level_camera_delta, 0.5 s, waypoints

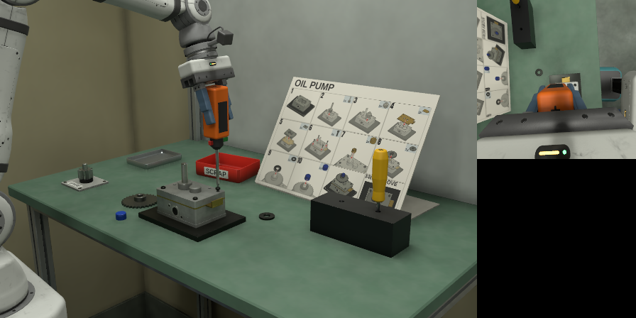R -46 253 1159, 25 94 -24, -69 0 -73, 42. Camera 491, -1 29 96, 100 2 0

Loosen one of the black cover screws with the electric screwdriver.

R443487554499500498490
